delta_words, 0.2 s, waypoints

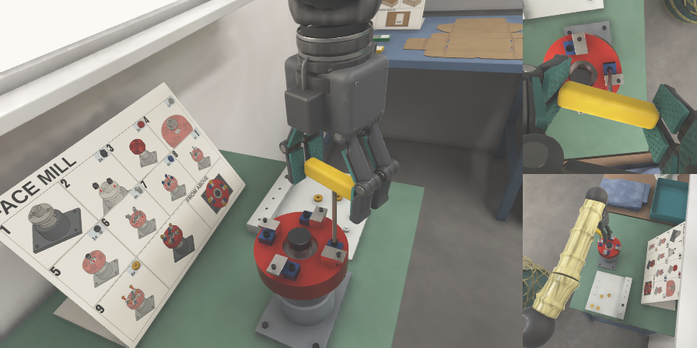R 50 255 298, 0 100 0, 62 0 -78, 83. Base. Camera 522, -8 61 79, 99 14 0

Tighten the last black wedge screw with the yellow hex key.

R up 1 near 1 cw 23 close 10 B500500500
